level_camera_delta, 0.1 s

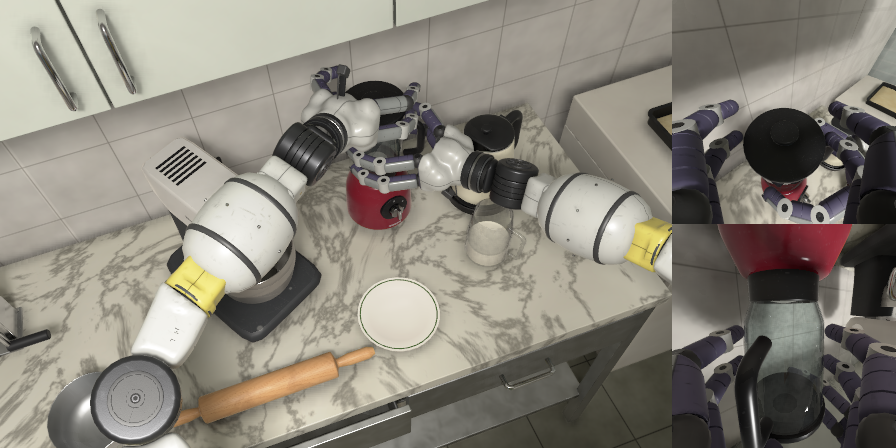R 0 1071 998, -81 14 57, -57 0 -82, 134, tips 29 -79 235, 29 81 235, -29 81 235, -29 -81 235. L -5 940 1003, 36 41 84, 92 0 -39, 150, tips 29 87 235, 29 -89 235, -29 -89 235, -29 89 235. Camera 2230, -7 81 58, 100 9 0

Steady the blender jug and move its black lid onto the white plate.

R500500500500500500484t500506500i500489500m500489500r500511500 L500500500500500500484t500494500i500512500m500512500r500488500
